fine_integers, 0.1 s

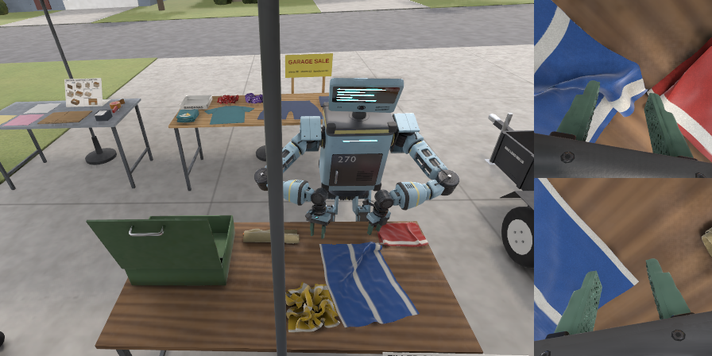R 398 -222 104, 25 -3 -97, -45 -89 -9, 46. L 368 63 102, -5 -8 -100, -50 87 -5, 46. Base. Camera 1601 -368 1265, -83 -6 -56, -5 100 -5
39760,-22208,10367,-29926,7375,-3873,4555,36766,6274,10245,7886,-29708,995,4587,0,0,0

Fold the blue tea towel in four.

39891,-21757,9977,-29328,9767,-3291,4555,37194,6672,9747,10116,-29173,802,4587,-13,10,0
